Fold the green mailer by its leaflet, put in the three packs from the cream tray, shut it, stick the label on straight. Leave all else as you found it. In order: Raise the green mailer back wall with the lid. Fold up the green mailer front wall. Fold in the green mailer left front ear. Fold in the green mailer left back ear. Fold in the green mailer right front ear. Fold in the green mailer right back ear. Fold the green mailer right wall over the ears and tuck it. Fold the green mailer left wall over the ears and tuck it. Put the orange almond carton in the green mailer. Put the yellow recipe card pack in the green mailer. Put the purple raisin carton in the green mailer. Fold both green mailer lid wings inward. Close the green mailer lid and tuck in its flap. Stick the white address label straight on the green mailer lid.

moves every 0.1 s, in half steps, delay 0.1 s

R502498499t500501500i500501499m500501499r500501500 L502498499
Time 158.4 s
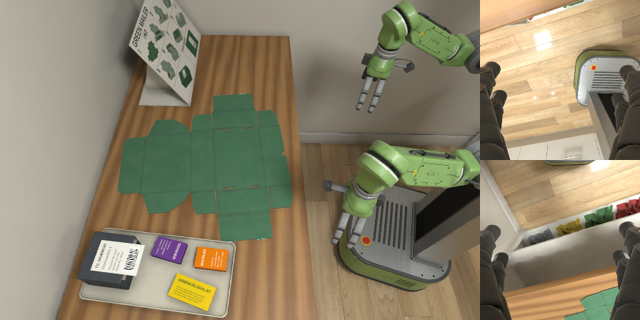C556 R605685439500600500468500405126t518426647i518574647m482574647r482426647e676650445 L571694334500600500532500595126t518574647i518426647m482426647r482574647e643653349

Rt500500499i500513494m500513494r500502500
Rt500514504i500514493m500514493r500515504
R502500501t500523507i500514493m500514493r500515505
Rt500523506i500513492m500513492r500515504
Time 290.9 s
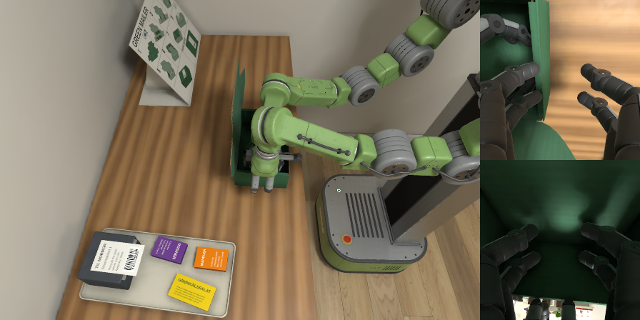C556 R518710381488588454599511494049t519467646i518532647m482532647r482465647e594677437 L516694363495600506494505400045t519530647i518469649m482470646r482530646e592657358

R509458546516500500500 L512482504496498502500
R507450544518500500500r500501500e490484500 L510476504i500499499e506480504
R507458536518502498500e488488496 L508480502i500502497e502478502
R502476522512502498500 Li500503497
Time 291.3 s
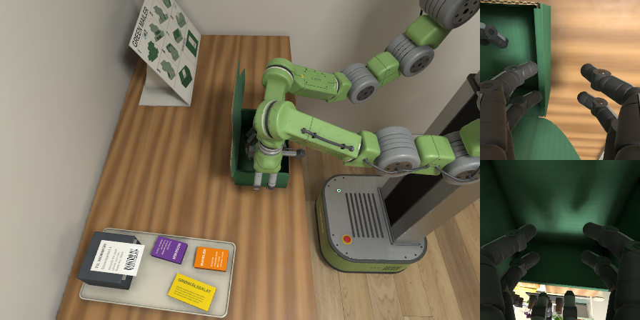C556 R519701390487592464599511495050t519467646i518533647m482533647r482466647e593675438 L517691363494600504495504400046t519530647i518468649m482470646r482530646e593654359

R500490508
hold
hold
R508484512508500502500t500502500i500497500m500498500r500502500 L522494506502510510500t500497500i500503500m500502500r500498500
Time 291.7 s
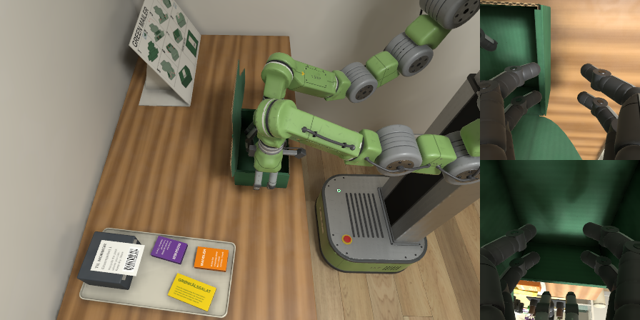C556 R519700391488593466599511495050t519467646i518533647m482533647r482466647e592674437 L517691363495600504495504400044t519530647i518470647m482470646r482530646e594654359

R513466526516502504500t500504500i500495500m500495500r500505500 L546492509502520520500t500494500i500506500m500505500r500495500
R519446542526506505500t500504500i500495500r500505500 L576494512501532526500e592556500
R525436554530512505500t500505500i500495500m500495500r500505500e504472494 L596498520497540526500m500505500r500496500e606568502
R531448565520522500500t500504500i500494500m500495500r500505500 L607508528488542518500t500495499i500507498m500505499r500494499e608562506
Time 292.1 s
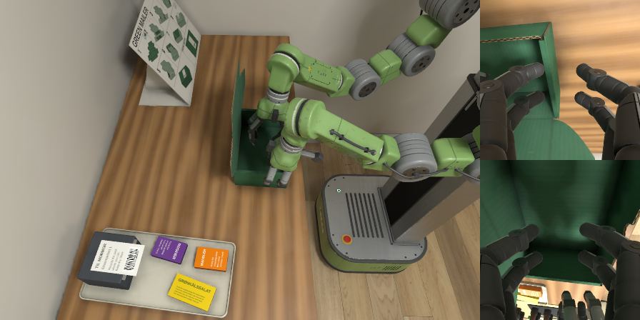C556 R522690400484597482599515492041t519471646i518529647m482529647r482471647e594669436 L530690366478597507473501404033t519524647i518476647m482475646r482526646e612665359

R535470573504534494500t500504500r500505500 L605520534482540510500t500499500i500501500m500501500r500499500e598546506
R540486583492544488500i500495499m500495499r500505499 L585520530482532504500t500501500i500499500
R546500587482548484500t500509498i500487496m500487496r500513496 L562520523486524500500t500502500
R550504587478552484500t500501500i500497500m500498500r500502500 L534512513492514500500
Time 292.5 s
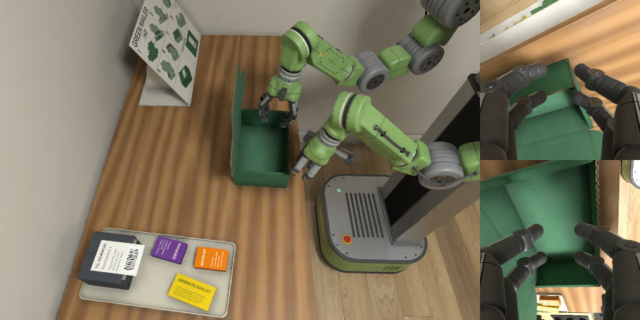C556 R530686416485597482593508464029t519476646i518521646m482522645r482478646e602667445 L548693371474596502452488413031t519524647i518477647m482476646r482524646e630672359

R552506585482552486500i500503501m500502501r500498501
R554512579492552492500m500506502r500494502
R557518573502554498500 L502500500
R561524569512554504500
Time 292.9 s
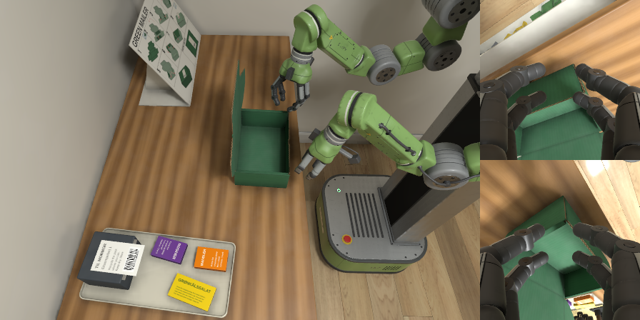C556 R541689432482597481573500431031t519476646i518523647m482523646r482477646e616671453 L550694372474596501450487414032t519524646i518476647m482476646r482524646e632672359

R559528565520552508500
R549524551518542508500
R535518535514530506500
R518510520
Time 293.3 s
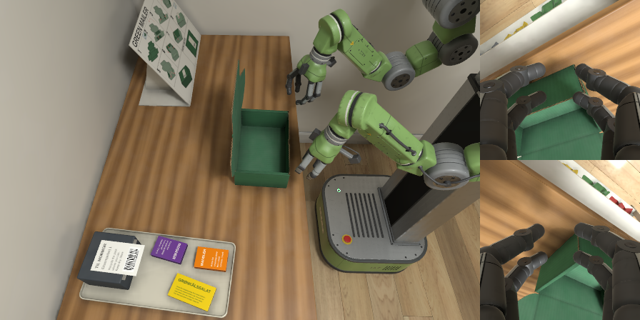C556 R551693444473596498549512413032t519476646i518524647m482524646r482476646e629678454 L550694372474596501450487414032t519524646i518476647m482476646r482524646e631672359

hold
hold
hold
hold
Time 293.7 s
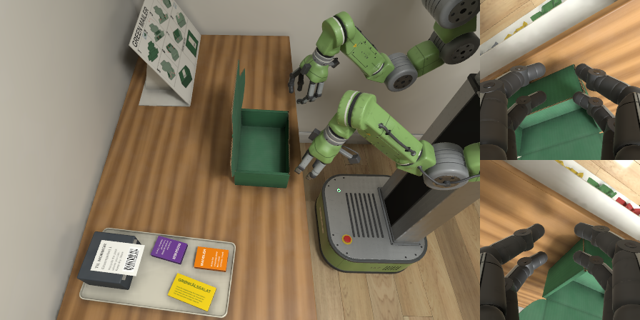C556 R551694445474596500547513413032t519476646i518524647m482524646r482476646e630678454 L550694372474596501450487414032t519524646i518476647m482476646r482524646e631672359

R502500500500502500500
L502498498
L502500498
R502498500 L502500498
hold
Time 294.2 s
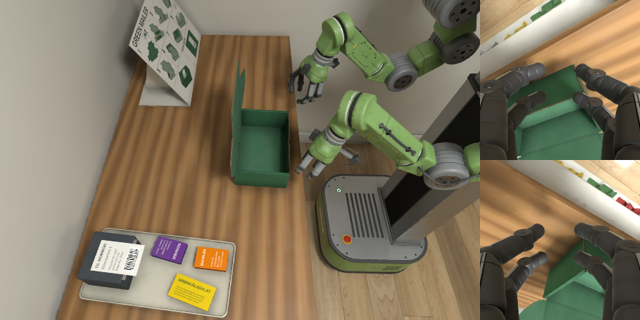C556 R551694445474596500546513412032t519476646i518524647m482524646r482476646e630678454 L550694372474596501450487414032t519524646i518476647m482476646r482524646e632672359

hold
hold
R502496500 L502496500
R502484500e500484500 L502484500e498484500
R502468500e500468500 L502468500e498468500
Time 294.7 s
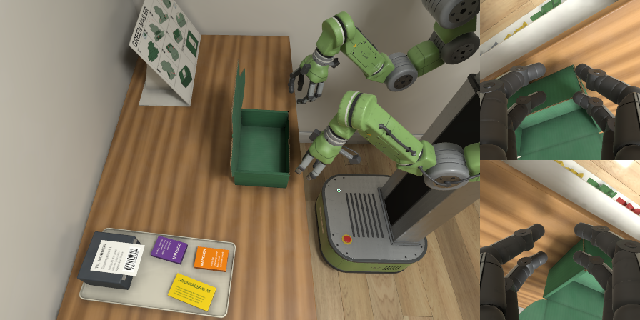C556 R551693445474596500547513412032t519476646i518524647m482524646r482476646e630677454 L550693372474596501450487414032t519524646i518476647m482476646r482524646e631671359

R502454500e498456500 L502454500e498454500
R502446500e498448500 L502446500e496448500
R502444500e498446500 L502444500e496448500
R502448500e498450500 L502448500e498450500
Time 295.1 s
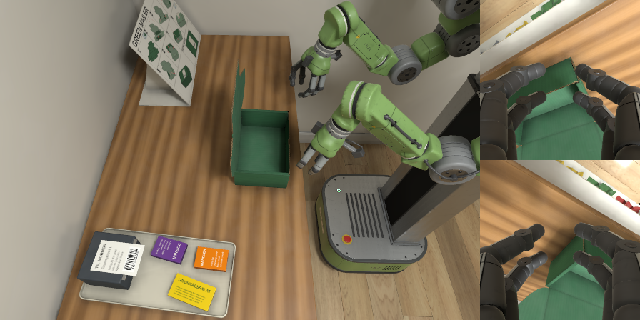C556 R551683445474596500547513412032t519476646i518524647m482524646r482476646e630666454 L550683372474596501450487414032t519524646i518476647m482476646r482524646e631661359

R502454500e500454500 L502454500e498452500
R502454500e500454500 L502454500e498454500
R502454500e500454500 L502454500e498454500
R502458500e500458500 L502456500e500456500
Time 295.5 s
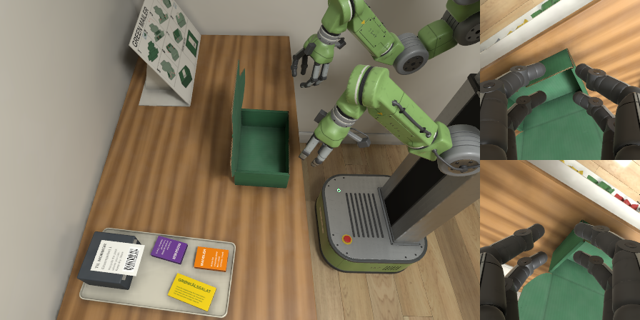C556 R551673445474596500547513412032t519476646i518524647m482524646r482476646e630656454 L550673372474596501450487414032t519524646i518476647m482476646r482524646e631651359

R502468500e502466500 L504468500e502462498
R502482500e502480500 L504482500e502478498
Re500494500 L502494500
Re500500500 Le498498500
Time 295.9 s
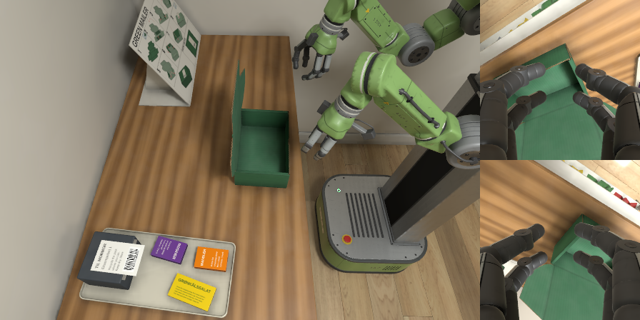C556 R551668445474596500547513412032t519476646i518524647m482524646r482476646e630652454 L550668372474597501450487414032t519524646i518476647m482476646r482524646e632646359

hold
hold
hold
B501504495
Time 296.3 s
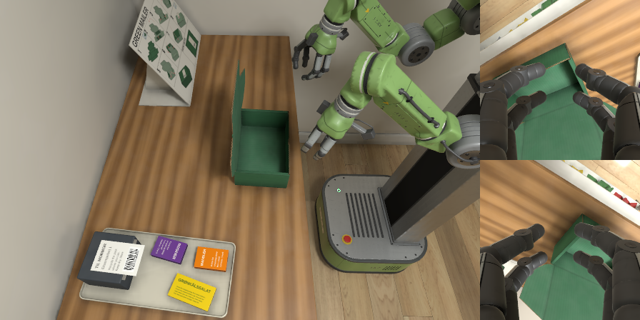C556 R551668445474596500547513412032t519476646i518524647m482524646r482476646e630652454 L550668372474596501450487414032t519524646i518476647m482476646r482524646e632646359

B502515484
B503528469
B504540456
R501496486 B506550446
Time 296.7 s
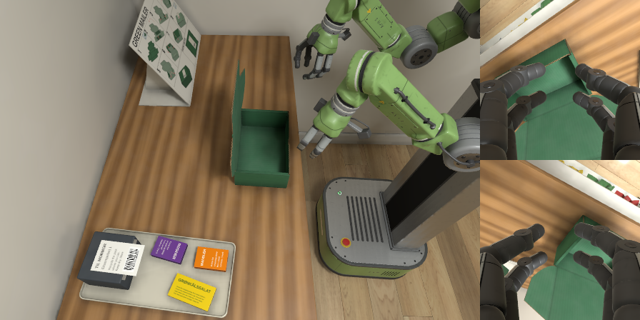C556 R554668445474596502539512409032t519476646i518524647m482524646r482476646e632652446 L546667372474596503443487419032t519524646i518476647m482476646r482524646e627646351

B508556440
B508558436
B508557436
B507552441
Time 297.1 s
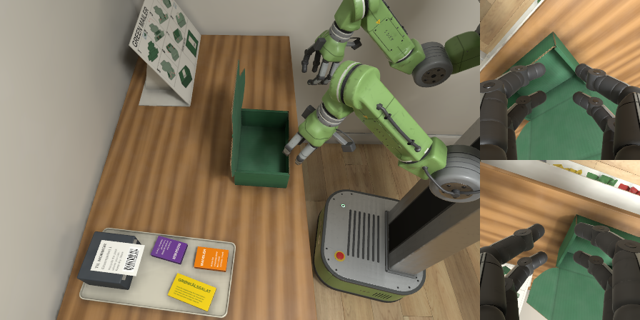C556 R557667438475596507522513403032t519476646i518524647m482524646r482476646e636652427 L537668367475596508429487430032t519524646i518476647m482476646r482524646e613646334

B506545450
B505535462
B503523475
B501509489
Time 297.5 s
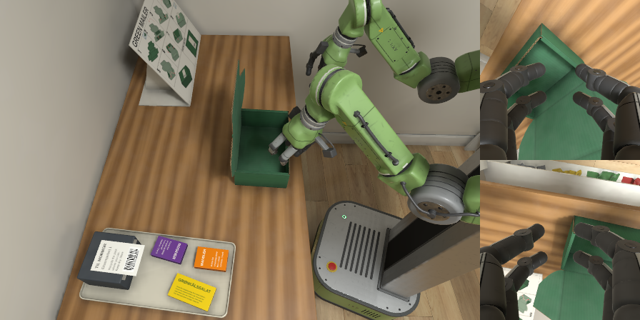C556 R559667434476596510511513401032t519476646i518524647m482524646r482476646e636652414 L530668367476596511422488439032t519524646i518476647m482476646r482524646e602646325

hold
L508496508498500501500
hold
hold
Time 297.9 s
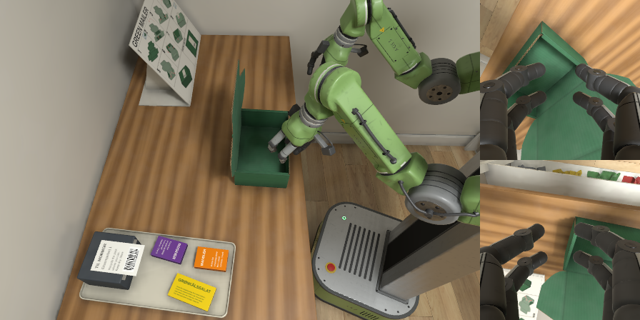C556 R560668436475596510510513401032t519476646i518524647m482524646r482476646e636652414 L531667369476597510421487440032t519524646i518476647m482476646r482524646e602645325

hold
hold
hold
hold
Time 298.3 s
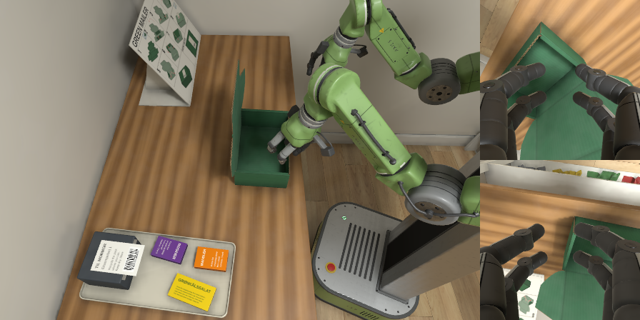C556 R559668435476596510510513401032t519476646i518524647m482524646r482476646e636652414 L530668368476597510421487439032t519524646i518476647m482476646r482524646e601645325

hold
L496508491501488497500t500506500i500494500m500494500r500506500
L485522476504474494500t500512500i500488500m500488500r500511500
L473536462509458490500t500516500i500484500m500484500r500516500
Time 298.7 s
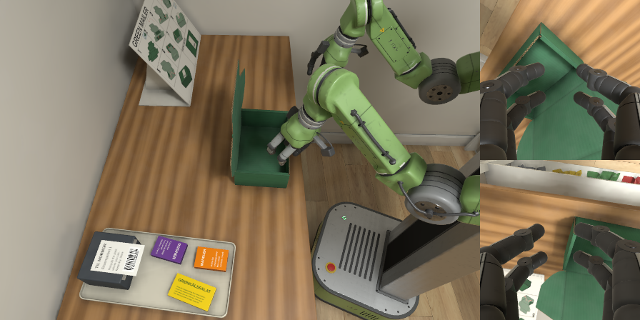C556 R560668435476596510510513401032t519476646i518524647m482524646r482476646e636652414 L529670366477597509427489433042t519529647i518471647m482471646r482529647e601647325

L466544451510448487500
L464548446509442485500
L466548445509440485500
L464546446510440487500
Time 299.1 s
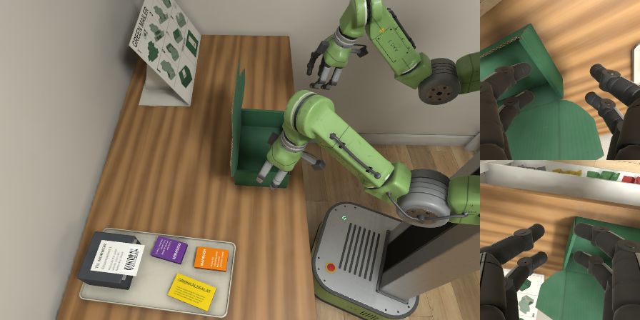C556 R559668435476596510510513401032t519476646i518524647m482524646r482476646e636652414 L521680355484598509459502409065t519541646i518460647m482460646r482540646e596651325

L461544445508444488500
L450534443507458491500
L437522440504474494500
L425508436
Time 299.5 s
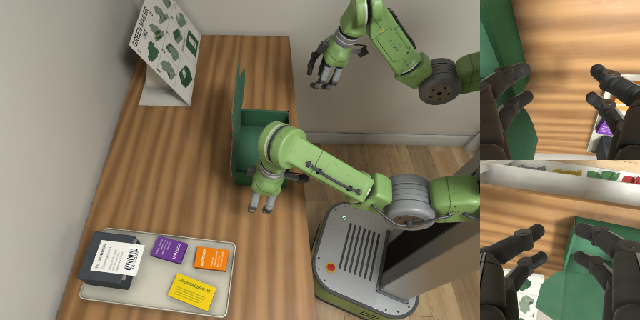C556 R559668435476596510510513401032t519476646i518524647m482524646r482476646e636652414 L511688343489599510490509401066t519541646i518459647m482459646r482541646e588654325

L418500435
L416496436498502501500
L419496433
L432494423492502501500
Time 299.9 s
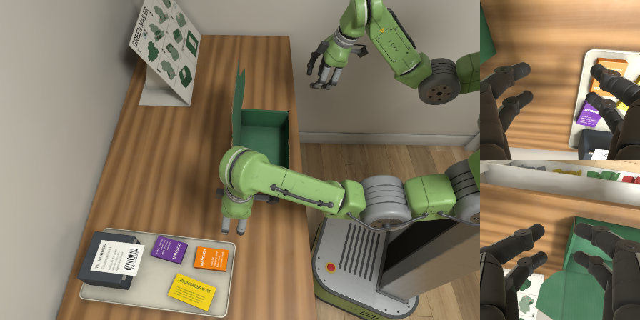C556 R559668435476596510510513401032t519476646i518524647m482524646r482476646e636652414 L493688330491599509491509401066t519541646i518459647m482459646r482541646e572650322

L448494415488502503500
L465506424487502501500
L477520440489502500500
L488528466493502499500
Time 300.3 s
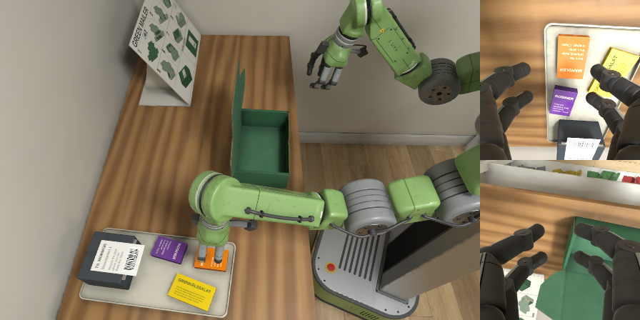C556 R559667435476596510510513401032t519476646i518524647m482524646r482476646e636652414 L484690314491600502490502401066t519541646i518459647m482459646r482541646e564648318

L497530488
L502518499
L503506503498500501500
hold
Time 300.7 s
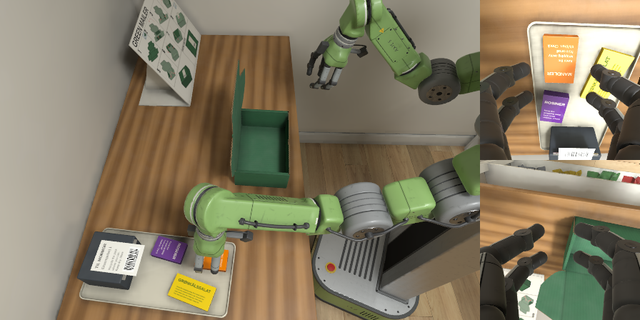C556 R559668435476596510510513401032t519476646i518524647m482524646r482476646e636652414 L483694312492600501490500401066t519541646i518459647m482459646r482541646e563649317

hold
hold
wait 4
L501508502499500498500
L498522501501502497500
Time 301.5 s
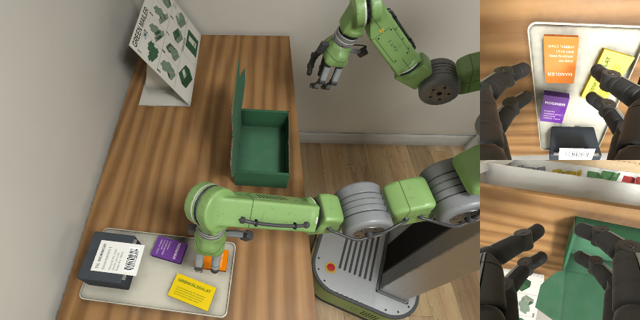C556 R559668435476596510510513401032t519476646i518524647m482524646r482476646e636652414 L483694312492600500490500401066t519541646i518459647m482459646r482541646e563649317

L496540500500502496500
L495550498
L497550499498500496500
L499544498
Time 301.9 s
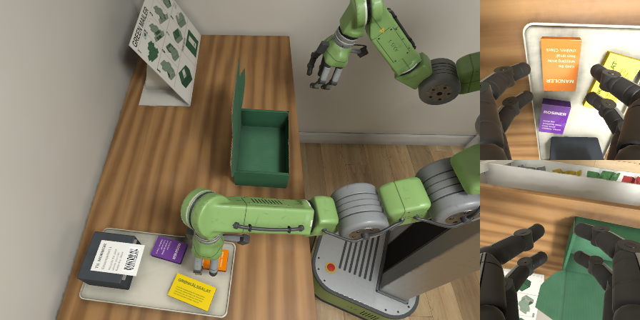C556 R559668435476596510510513401032t519476646i518524647m482524646r482476646e636652414 L482704312495600501489500401066t519541646i518459647m482459646r482541646e561651317

L500536500
L503530501500502500500
L503524501
L503518501500500500500
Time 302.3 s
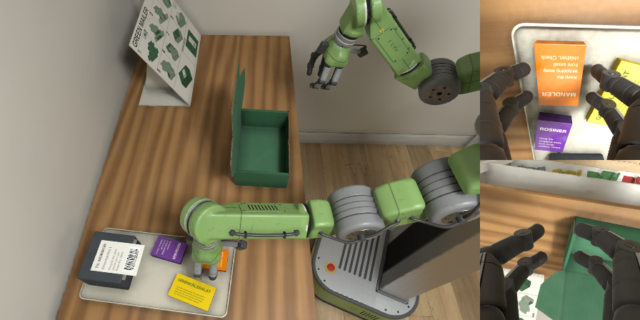C556 R559668435476596510510513401032t519476646i518524647m482524646r482476646e636652414 L482711312497600500488500401066t519541646i518459647m482459646r482541646e561653317

hold
L502500499
hold
hold
Lt500497500i500503500m500503500r500497500
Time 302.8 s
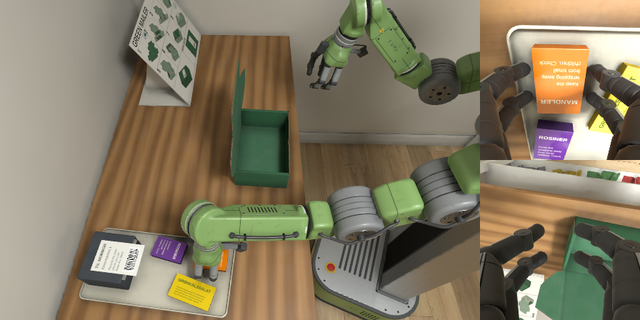C556 R559668435476596510510513401032t519476646i518524647m482524646r482476646e636652414 L482713312497600500488500401065t519541646i518459647m482460646r482541646e561653317

Lt500495500i500505500m500505500r500495500
Lt500495500
Lt500495500i500505500m500505500r500495500
Lt500495500i500505500m500505500r500495500
Lt500495500i500505500m500505500r500495500
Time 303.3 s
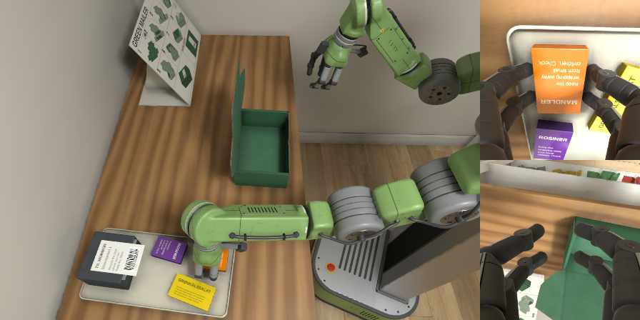C556 R559668435476596510510513401032t519476646i518524647m482524646r482476646e636652414 L482713312497600500488500401054t519534647i518465647m482465646r482535646e561653317

Lt499500500i500501500m500501500r500495500
Lt500497499i500505499m500505499
Lt500493498i500511498m500510498r500491498
Lt500491498i500513497m500513497r500489497
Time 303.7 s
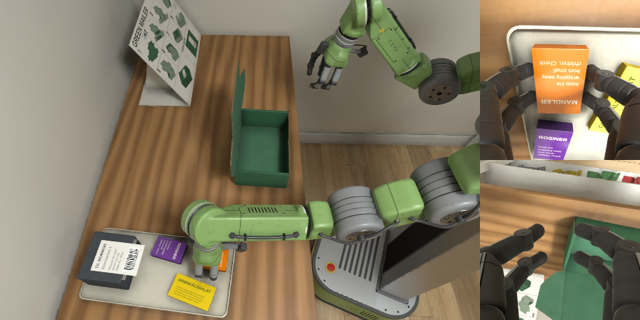C556 R559668435476596510510513401032t519476646i518524647m482524646r482476646e636652414 L482713312497600500488500401051t518533646i518466646m482466646r482533646e561653317

Lm500512498r500488498
Li500512498r500489498
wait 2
L503486501
L503472501501500502500e500488500
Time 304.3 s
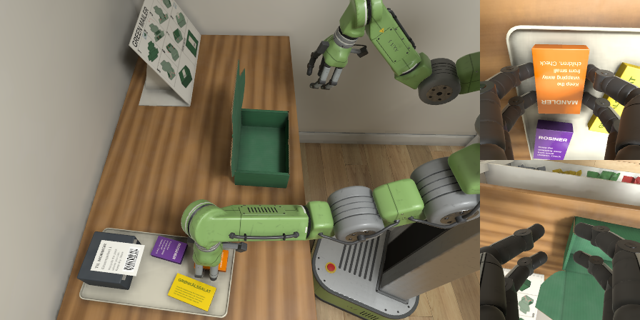C556 R559668435476596510510513401032t519476646i518524647m482524646r482476646e636652414 L482713312497600500488500401050t518533646i518467646m482467646r482533646e561653317

L501454502
L503438501501500502500
L503418501501500506500
L506408504501500508500
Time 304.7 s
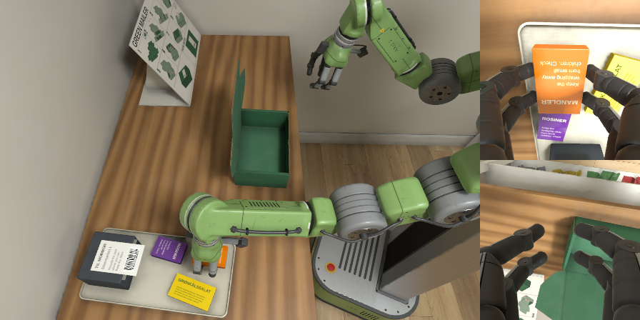C556 R559668435476596510510513401032t519476646i518524647m482524646r482476646e636651414 L482700312494600501488500401050t518533646i518467646m482467646r482533646e562649317

L515420524503500507500
L525442548508498503500
L539470570512498502500
L551488583511498500500
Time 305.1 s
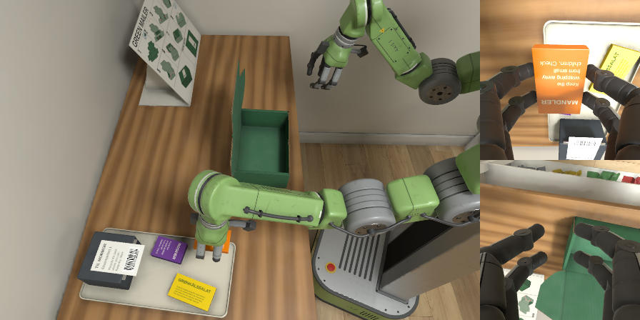C556 R559668435476596510510513401032t519476646i518524647m482524646r482476646e636651414 L486688321489599506489504401050t518533646i518467646m482467646r482533646e566648320

L568498582508498499500
L581498572
L591500565503498501500
L592500563
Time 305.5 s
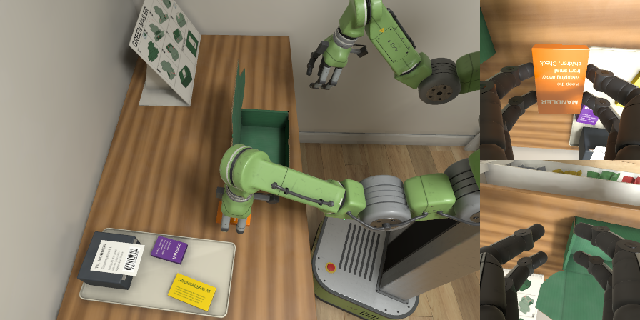C556 R559668435476596510510513401032t519476646i518524647m482524646r482476646e636651414 L502687336489599509490508401050t518533646i518467646m482467646r482533646e580653324

L587500565502498499500
L574500571
L550502585502500499500
L527502599
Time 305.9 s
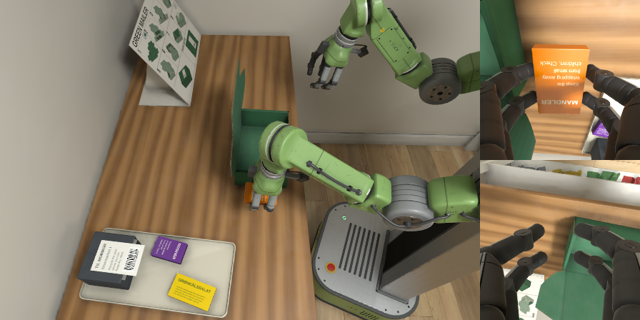C556 R560667435476596510510513401032t519476646i518524647m482524646r482476646e636651414 L517687352488599509491508401050t518533646i518467646m482467646r482533646e592656326

L513502607500500500500
L507500608501500502500
L507500608
L507500608
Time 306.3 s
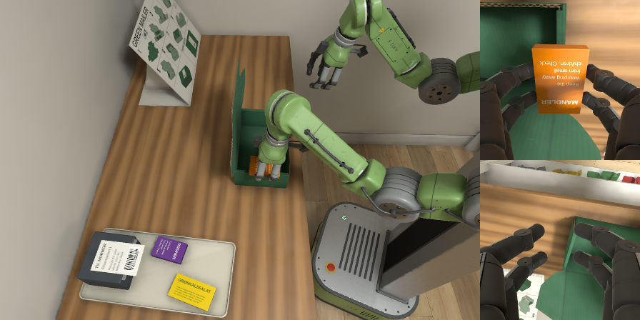C556 R559668435476596510510513401032t519476646i518524647m482524646r482476646e636651414 L518688375487599509491508401050t518533646i518467646m482467646r482533646e587657333

L508498610503500501500
L508498610502500504500
L507498608
L506500604
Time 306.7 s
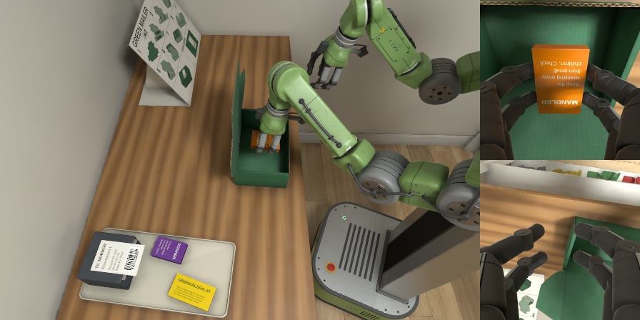C556 R559668435476596510510513401032t519476646i518524647m482524646r482476646e636651414 L520688398486599508491507401050t518533646i518467646m482467646r482533646e582656345

L505498587503500501500
L504498561
L502498530
L501498508
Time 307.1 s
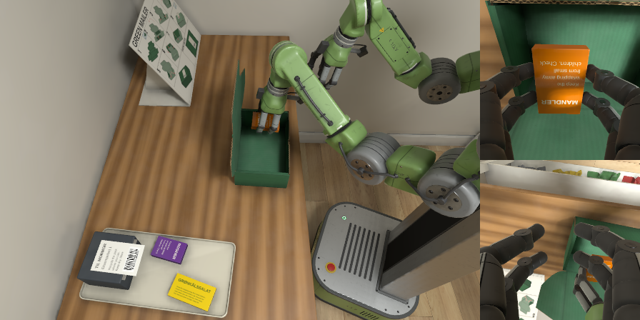C556 R559668435476596510510513401032t519476646i518524647m482524646r482476646e636651414 L521688412486599509491508401050t518533646i518467646m482467646r482533646e579653353

hold
hold
L499498498501500502500
hold
